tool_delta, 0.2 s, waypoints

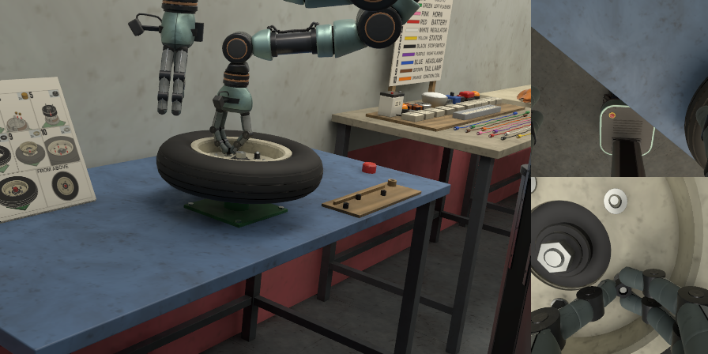R -48 389 1624, -1 100 0, -90 0 43, 1, tips 0 -10 145, 12 8 145, -12 7 146. L -138 213 1212, 0 100 0, -1 0 100, 126, tips 0 75 145, 12 -74 147, -12 -74 147. Base. Camera 528, 2 27 96, 100 -9 0

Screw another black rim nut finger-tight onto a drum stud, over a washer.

R502501500500500560499t500509496i500494498m500495498 L500500500 B500500500
